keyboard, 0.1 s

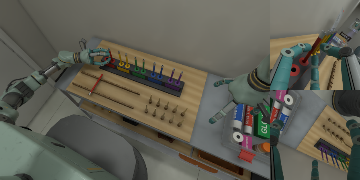R 296 473 186, 0 100 0, -94 0 34, 142, tips 0 -82 147, 71 41 147, -71 41 147. L -177 638 560, 100 1 9, 6 -87 -49, 24, tips 0 21 147, 15 -9 147, -19 -11 147. Base. Camera 1565, -3 89 46, 100 4 0

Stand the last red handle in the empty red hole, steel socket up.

L> a10 r2 s8 i3 e3 j8 z16
